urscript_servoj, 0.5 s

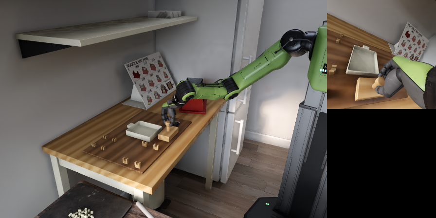R joints 22 41 82 -107 87, 459 -544 903, 0 -1 -100, -23 -97 1, 21, tips 15 29 124, 23 66 125, 5 65 124, -10 40 59. Torso joints 730. Base. Camera 1257 199 1467, -65 -64 -41, -70 72 0
servoj([0.3769, 0.7118, 1.4295, -1.8665, 1.5129])
rq_move(199)
set_thumb([0.015, 0.029, 0.124])
set_index([0.023, 0.066, 0.125])
set_middle([0.005, 0.065, 0.124])
set_ring([-0.010, 0.040, 0.059])
set_torso([0.730])
set_base([0.000, 0.000, 0.0000])

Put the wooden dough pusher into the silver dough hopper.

servoj([0.4893, 0.7079, 1.4964, -1.9431, 1.3351])
rq_move(238)
set_thumb([0.017, 0.054, 0.115])
set_index([0.021, 0.051, 0.120])
set_middle([0.006, 0.054, 0.119])
set_ring([-0.010, 0.041, 0.057])
set_base([0.000, 0.000, 0.0002])
